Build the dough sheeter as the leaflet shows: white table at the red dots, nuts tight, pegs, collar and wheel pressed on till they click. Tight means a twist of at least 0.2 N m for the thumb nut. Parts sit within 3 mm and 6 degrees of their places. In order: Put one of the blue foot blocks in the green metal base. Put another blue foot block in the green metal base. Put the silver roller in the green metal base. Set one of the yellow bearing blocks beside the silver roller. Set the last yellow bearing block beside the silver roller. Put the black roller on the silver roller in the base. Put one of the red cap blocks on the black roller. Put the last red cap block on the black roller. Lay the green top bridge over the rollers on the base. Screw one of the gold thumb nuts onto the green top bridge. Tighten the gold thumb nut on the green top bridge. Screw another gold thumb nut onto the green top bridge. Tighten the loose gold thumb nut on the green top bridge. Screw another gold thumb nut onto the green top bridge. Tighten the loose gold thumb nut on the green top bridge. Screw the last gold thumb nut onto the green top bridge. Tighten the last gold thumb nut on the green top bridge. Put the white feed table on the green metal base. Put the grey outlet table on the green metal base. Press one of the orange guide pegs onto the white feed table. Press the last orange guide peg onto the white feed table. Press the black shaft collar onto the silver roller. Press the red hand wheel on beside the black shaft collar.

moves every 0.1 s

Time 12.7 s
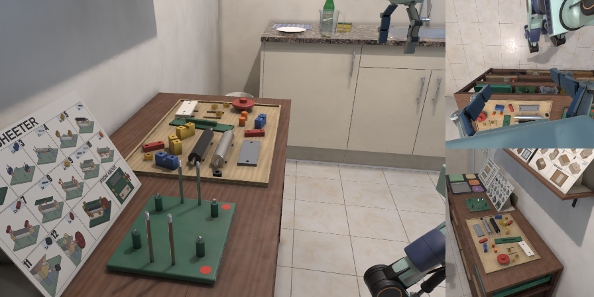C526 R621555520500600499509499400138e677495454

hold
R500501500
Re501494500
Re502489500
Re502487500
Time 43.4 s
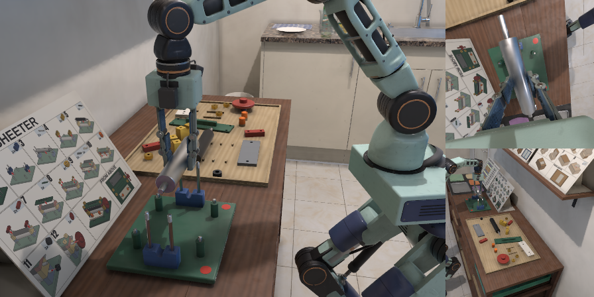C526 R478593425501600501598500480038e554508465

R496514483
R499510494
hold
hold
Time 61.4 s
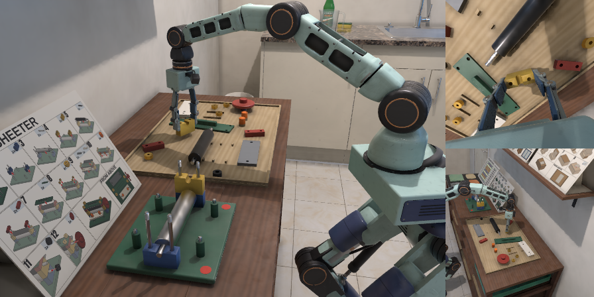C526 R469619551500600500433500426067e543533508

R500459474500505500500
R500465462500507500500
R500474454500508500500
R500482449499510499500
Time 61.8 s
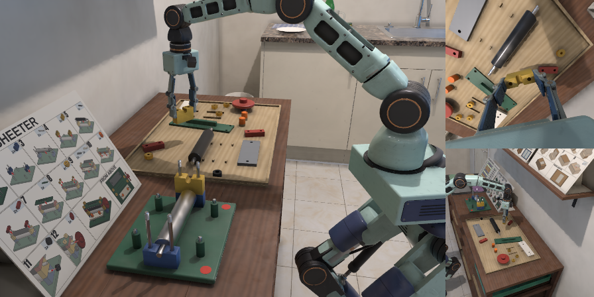C526 R469604536499600500426500432067e548521498

R500488447499510499500
R500490446499510500500e510481476
R501491445500510500500e510483476
R501491447500510500500e508486476
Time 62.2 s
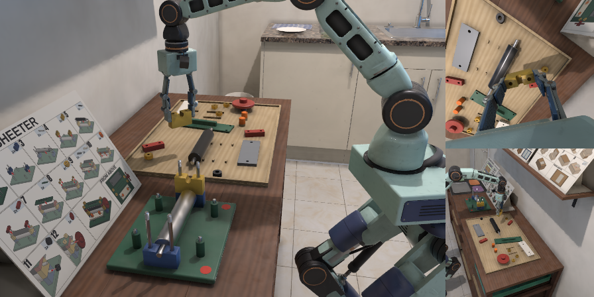C526 R469599513500600500417500444067e552513487

R500491445499511500500
R500491446499510500500
R500491446499510499500
R500491447499510499500
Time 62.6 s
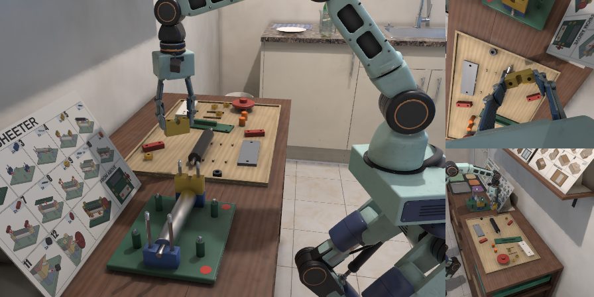C526 R469596489500600500409500458067e555508476

R500492446499510500500
R501492445500510500500
R500491446500510500500
R500491446499510500500
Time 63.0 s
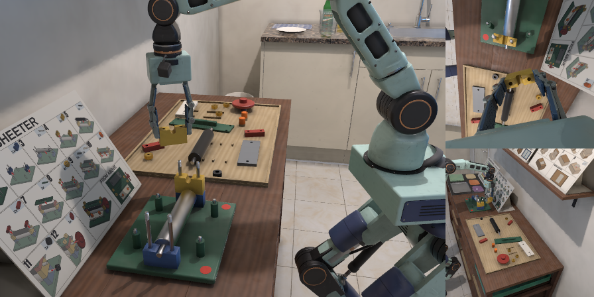C526 R470592469500600500404500471067e556506466

R500491446499511500500
R500491446500511500500
R500492447500510500500
R500492446499510500500
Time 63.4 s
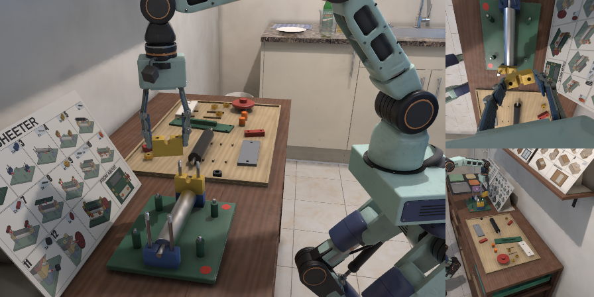C526 R470588442500600500401500489067e556507457

R501491446499510500500
R501491446499510500500
R500492446499510500500
R500492446499510500500
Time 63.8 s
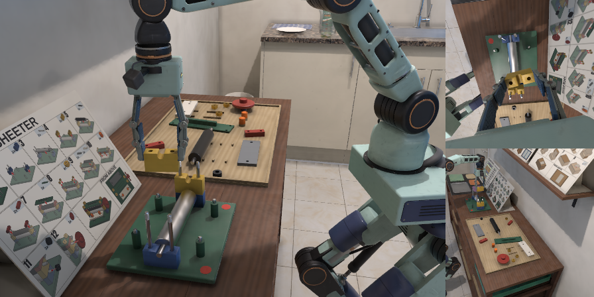C526 R470584419500600500400500504067e554512447

R500494447500510500500
R501500448500510500500
R500509454499509500500
R500518473
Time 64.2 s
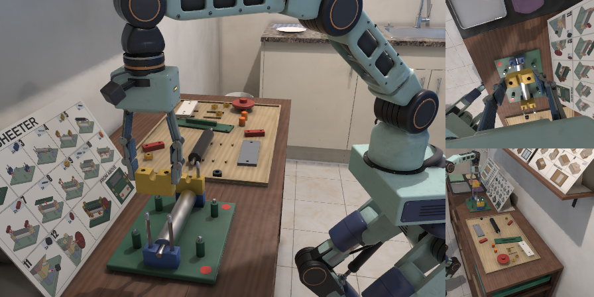C526 R471585397500600500402500519067e550520435

R500521491
R500514500
R500504501
hold
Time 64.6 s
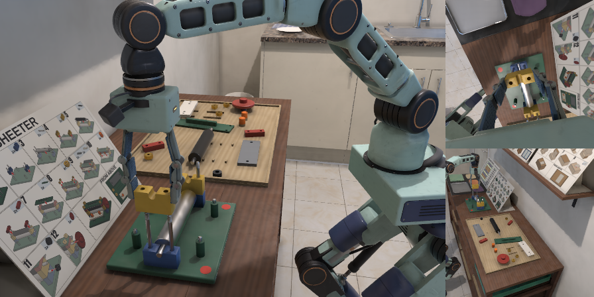C526 R471591395500600499402500520067e549521434

hold
R501503500502500500500
R502506499502500499500
R502507498
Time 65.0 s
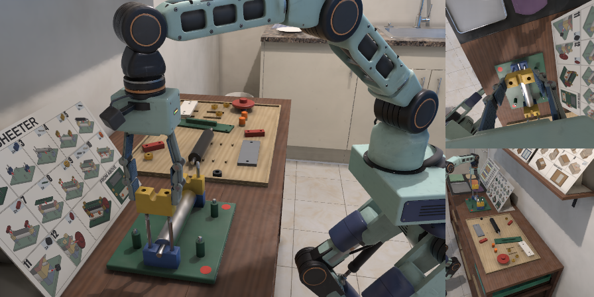C526 R471592395501600501402500520067e549522434

R501505500
R500505500
R500504500
R500503500
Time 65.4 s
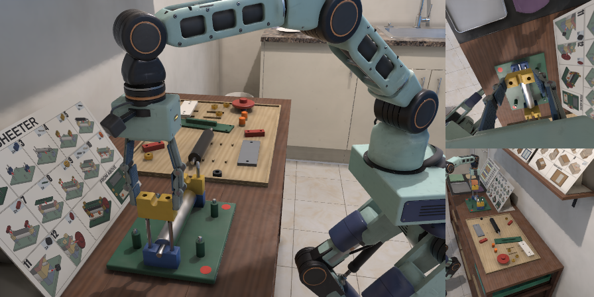C526 R471594395501600501402501520067e549522433

hold
hold
R500514501
R500529501
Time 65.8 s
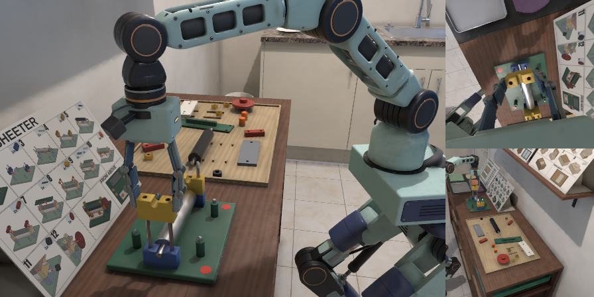C526 R472597395501600501402501520067e549522433

R500538500
R500535500e495505500
R500527500e496504500
R500518500e497503500
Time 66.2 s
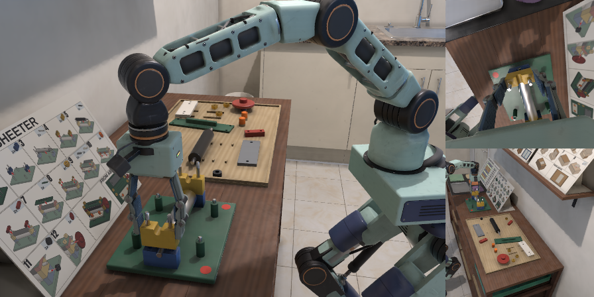C526 R471611395501600501402501520067e548524433

R501508500
R500503500
R500501500
R500501500501500500500
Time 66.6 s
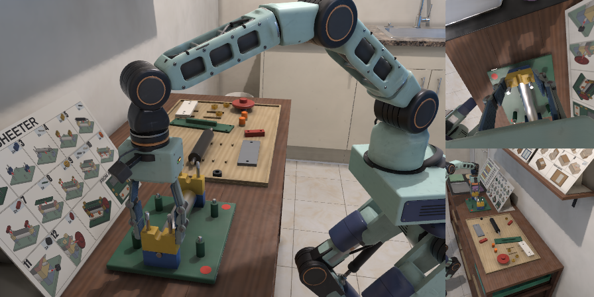C526 R472613395501600501402501520067e547524433

hold
R500501500500500500515
hold
hold
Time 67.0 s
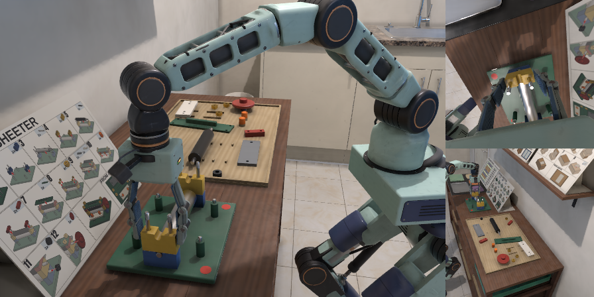C526 R472614395501600501402501520078e547524433

hold
hold
R500500500
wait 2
R500485500
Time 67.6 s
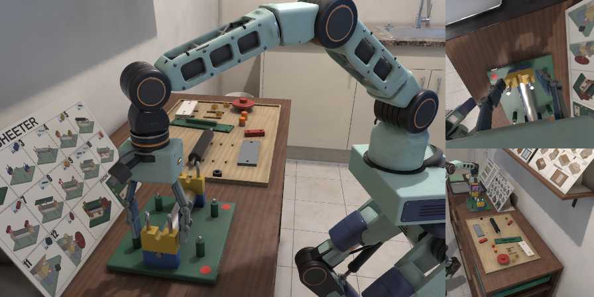C526 R472613395501600501402501520082e547524433

R500468502
R501456509
R502455518
R504463532
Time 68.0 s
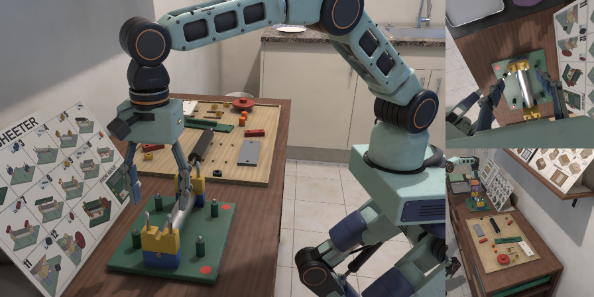C526 R472595400500600501402500520082e550519436

R505474543
R505486551
R505497552500500500476
R505503553
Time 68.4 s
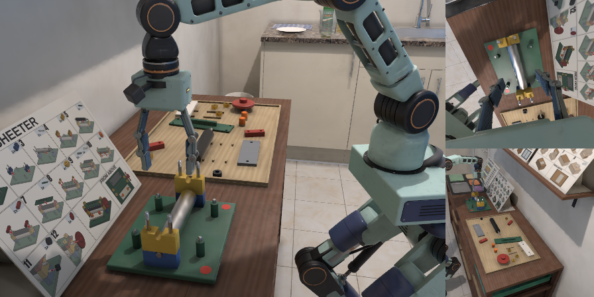C526 R474591422500600501402500520075e557509446

R505506554
R505508554
R505508553
R506507554
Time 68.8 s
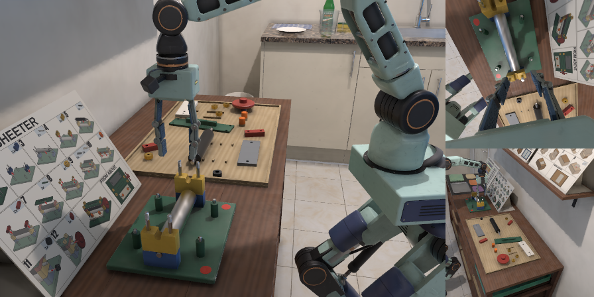C526 R476594445500600500402500520058e561504455

R506507554
R505508554
R505508553
R506508554
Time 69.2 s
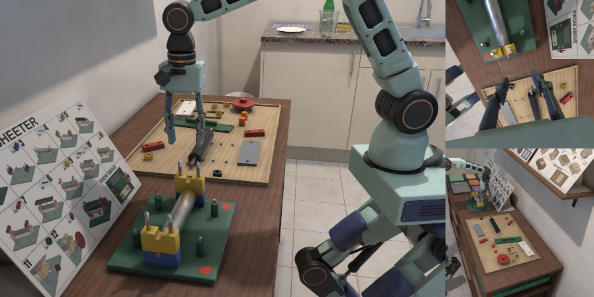C526 R478597468500600500402500520058e562502463

R506507553
R505507553
R505508553500501500500
R506508554
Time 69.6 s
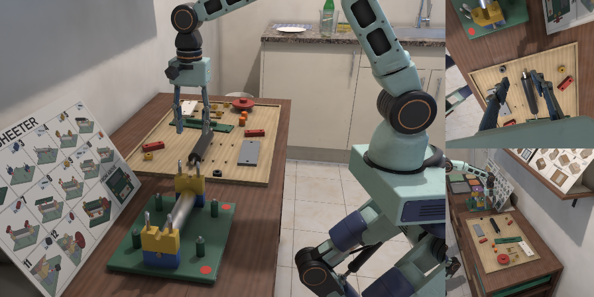C526 R481600492500600500402500520058e562503471

R506508553e497504522
R505509552
R505510552
R505515549
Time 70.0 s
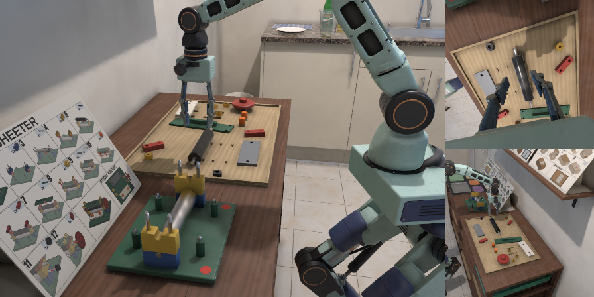C526 R483605514500600500402500521058e559505480

R505522542
R502525525
R500524508
R500515499
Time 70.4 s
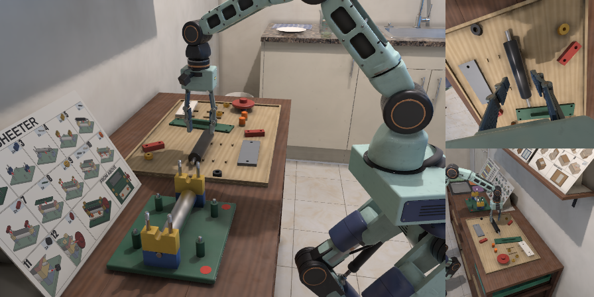C526 R484615523500600499402501520058e555510486

hold
R500500500500500501500
hold
R500500500
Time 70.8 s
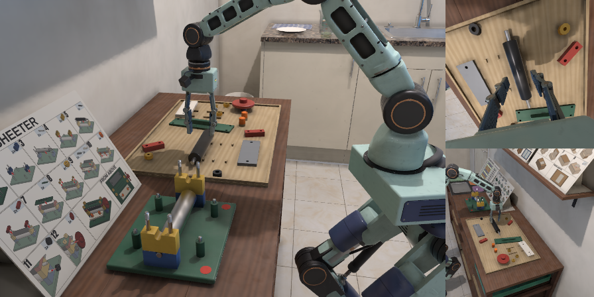C526 R484615523500600500402500520058e555510486

R500501499
R501510500
R501520500
R501526500
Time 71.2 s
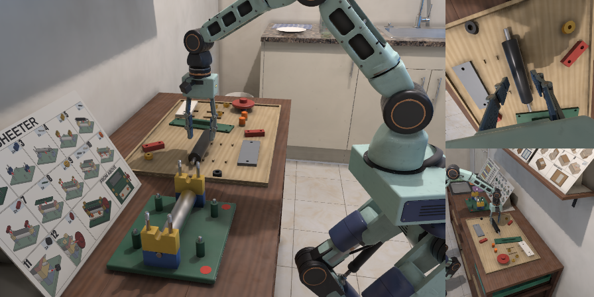C526 R484621523500600500402500520058e554511486

R500525500
R500520500
R500514500
R500507500
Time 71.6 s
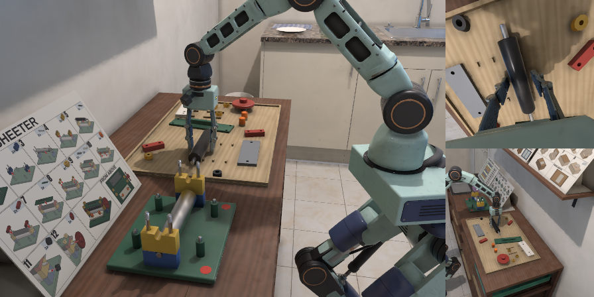C526 R484629523500600500402500521058e551514487

hold
hold
R500500500500500499468
hold
hold
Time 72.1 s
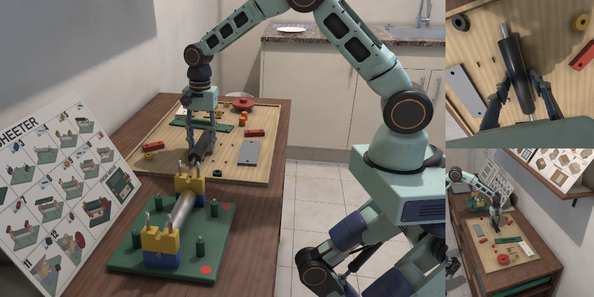C526 R484629523500600499402501521048e550514487

hold
hold
hold
hold
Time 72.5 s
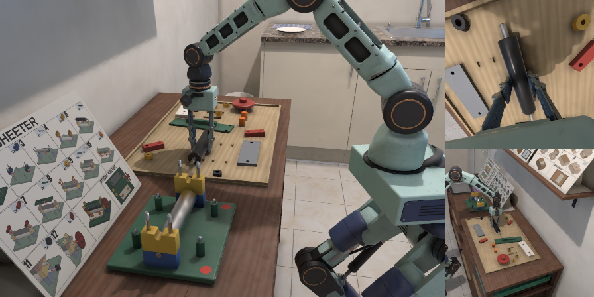C526 R484629523500600500402501520039e550514487

hold
R500485500
R500468500
R500453496
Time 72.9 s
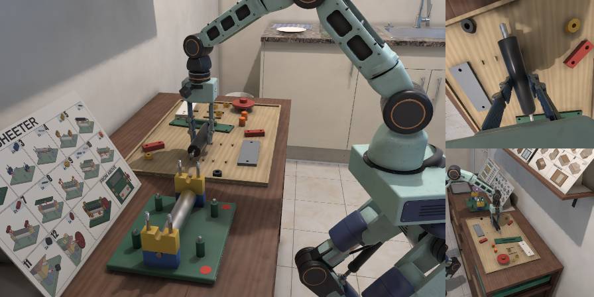C526 R484620523500600500402500521039e553512486

R500448491
R498449481
R497454472
R497464462
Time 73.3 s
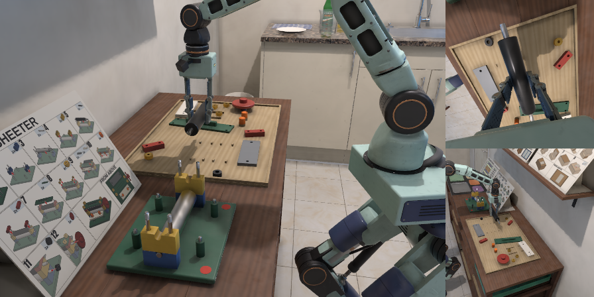C526 R483602515500600500402500521039e560505481

R497471454
R496480449
R495487447
R496493446
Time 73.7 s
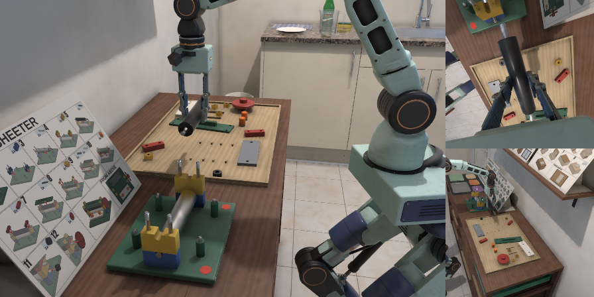C526 R482593491500600500402500521039e564501473

R496497447
R496498447
R496498446
R496498447
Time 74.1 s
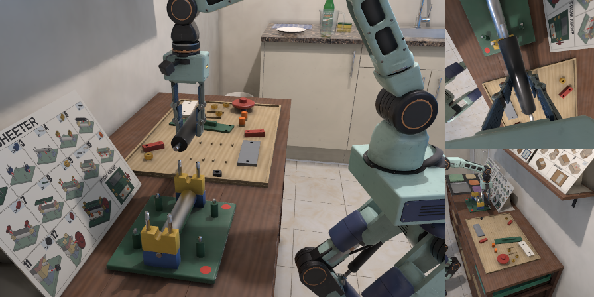C526 R480592468501600500402501521039e565501465

R496499446
R496499445e495503487
R496498446
R496498448
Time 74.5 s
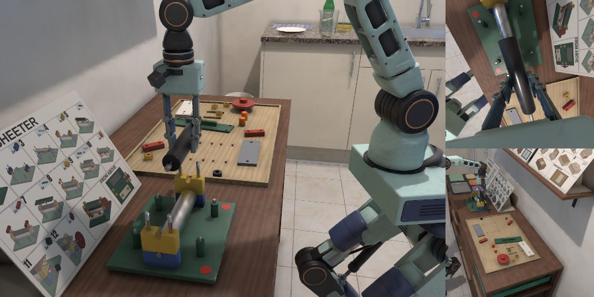C526 R479592445501600500402501521039e563502458

R496499446
R496500448
R496503452
R498509467
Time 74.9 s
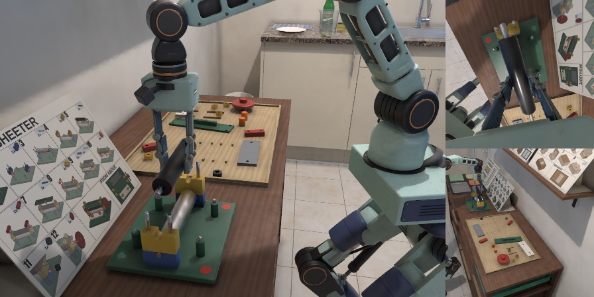C526 R477593425501600501402501521039e559506450

R499514482
R500510494
hold
hold
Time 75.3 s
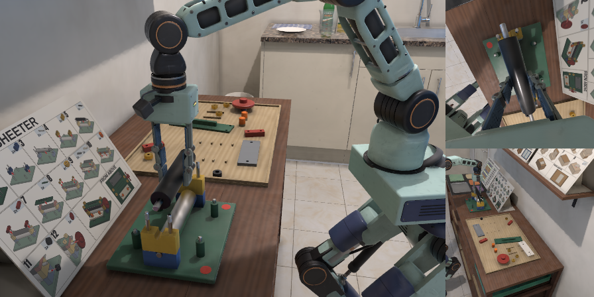C526 R477597420500600500402500520039e558508448

hold
R500499500500500499500
hold
R499506501
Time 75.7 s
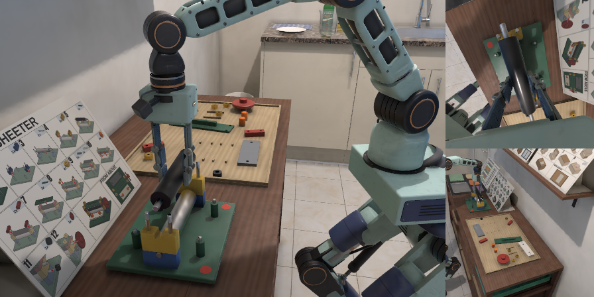C526 R477598420501600500402501520039e557508448

R499518502499500500500
R499525502498500500500
R499521501
R500514500
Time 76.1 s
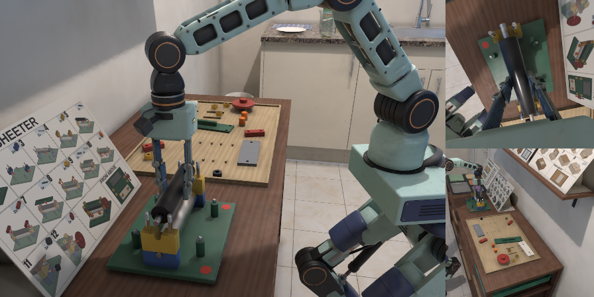C526 R476607421501600498402502520039e555510448

R500513500
R500512500
R500512500
R501509500
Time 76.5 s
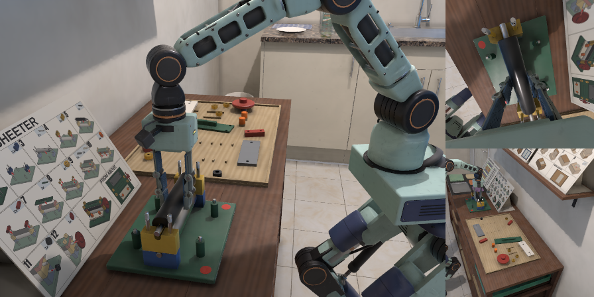C526 R476613421501600498402502520039e554511447

hold
hold
hold
R500488500
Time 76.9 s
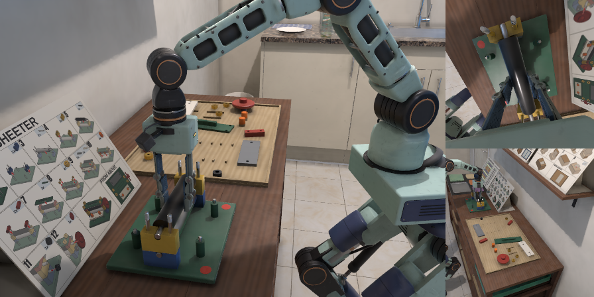C526 R477613421502600498402502520039e554511447

R500478500
R500471500
R500473500
R500481500
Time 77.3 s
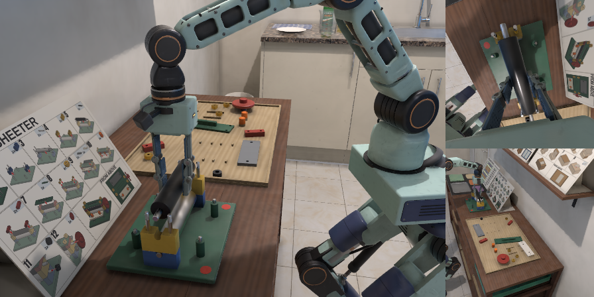C526 R476604421501600498402501520039e556509448

R500491500
hold
hold
hold
R501509500501499500500
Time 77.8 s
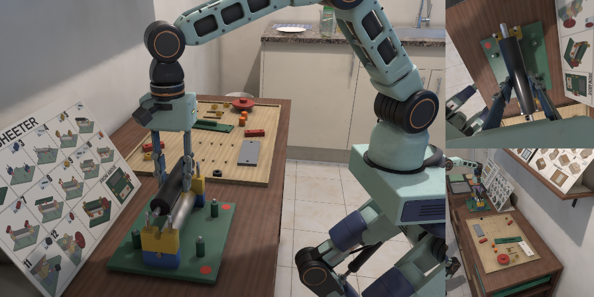C526 R476602421501600498402502520039e556509448

R502518499502499500500
R501519499
R501513500
R501511500
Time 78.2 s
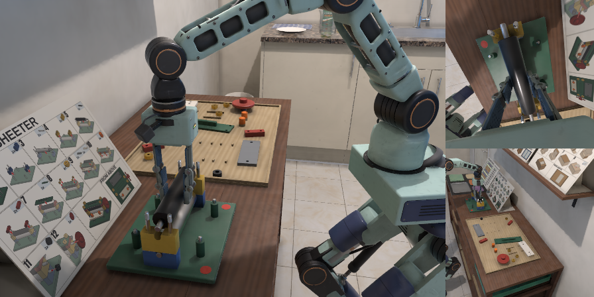C526 R477609421501600500402501520039e555511446

R501510500
R500511500
R500510500
R501506500
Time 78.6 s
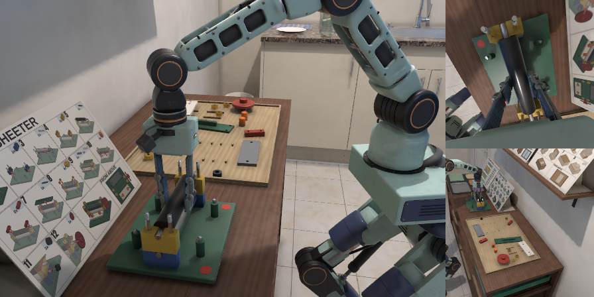C526 R477614421501600500402501520039e554512446

hold
hold
R500493499
R500482499
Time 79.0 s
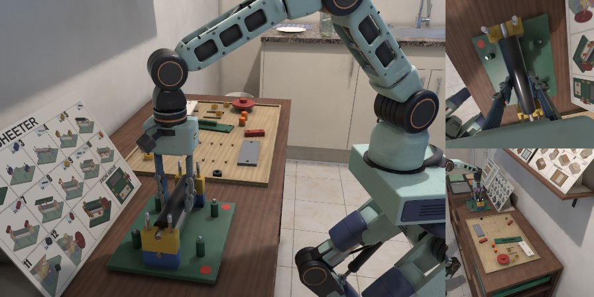C526 R477613421502600500402501520038e554512446

R500472500
R501472501
R500481500
R500490500
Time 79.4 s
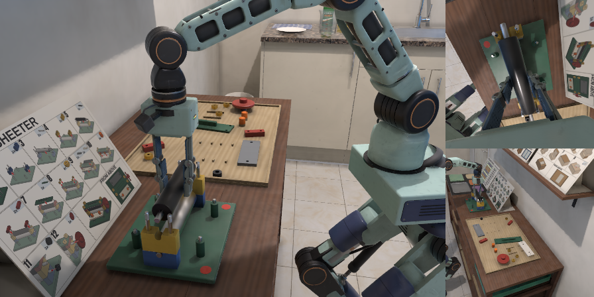C526 R477604421501600500402501520038e556509447

hold
hold
hold
R500506501499500500500
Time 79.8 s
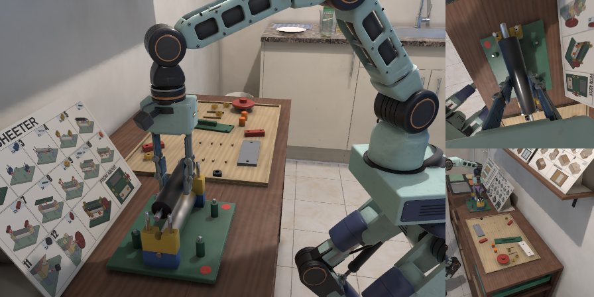C526 R477603421501600500402501520038e556509447

R499512501498500501500
R499513501
R500511501
R500510500
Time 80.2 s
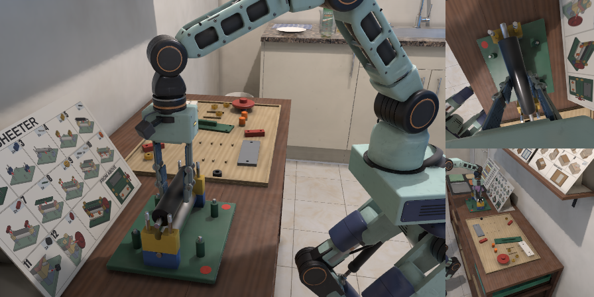C526 R476608421501600498402501520038e555510447

R500509500
R501509500
R501508500
R500505500
